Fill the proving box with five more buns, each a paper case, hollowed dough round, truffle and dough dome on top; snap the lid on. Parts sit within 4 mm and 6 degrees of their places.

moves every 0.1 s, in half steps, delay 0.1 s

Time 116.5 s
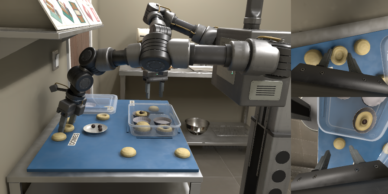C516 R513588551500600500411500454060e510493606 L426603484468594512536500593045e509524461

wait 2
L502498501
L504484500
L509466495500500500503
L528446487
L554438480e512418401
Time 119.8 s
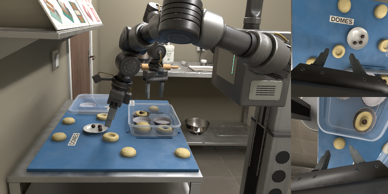C516 R513588551500600500411500454060e510492606 L471588466473596500501500600065e521499419

L501502498502460492500
L501500498502460492500
L501500498502460492500
L503500499503460490500e491500522
L504502500504460491500e494494522
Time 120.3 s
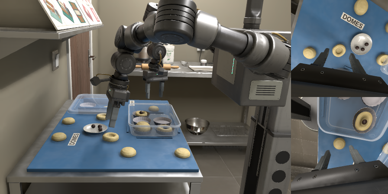C516 R513588551500600500411500454060e510493606 L471588466481598494468500595065e518500424

L502502501503460493500e498484523
L502500501503460493500
L502498501505460494500
L502500501506460492500
L503502499506460492500e497502505
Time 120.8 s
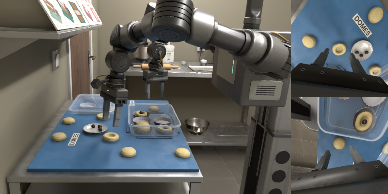C516 R513588551500600500411500454060e510493606 L471588466490599492438500579065e517498429

L500502500507460495500e498496508
L501500503507460495500
L501500503507460495500
L501500503506462496500
L501502503506466496500
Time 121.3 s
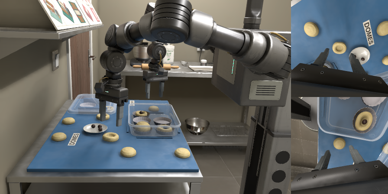C516 R513588551500600500411500454060e510493606 L472588466498600496415500553065e516499430

L502502501505474498500
L500500500505482498500
hold
hold
hold
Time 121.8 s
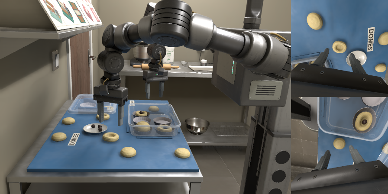C516 R513588551500600500411500454060e510493606 L472589466500600500406500535065e516502428

L500526500
L500552500e492526503
L500570500
L499566502
L500550500
